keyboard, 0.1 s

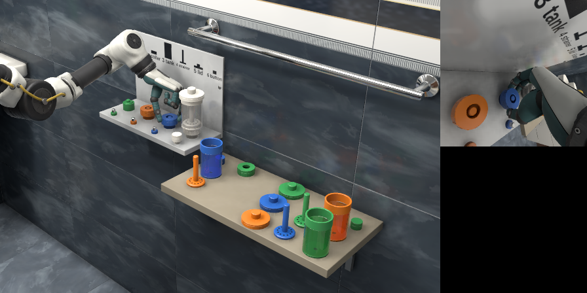R -128 671 1464, 3 97 -26, 99 0 12, 36, tips 7 21 124, 25 71 125, 6 73 125, -10 43 56, -22 42 51. Base. Camera 760, 1 46 89, 100 -2 0

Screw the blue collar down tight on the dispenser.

> x14 thumb -3 -6 2 index 1 3 1 middle 0 2 1
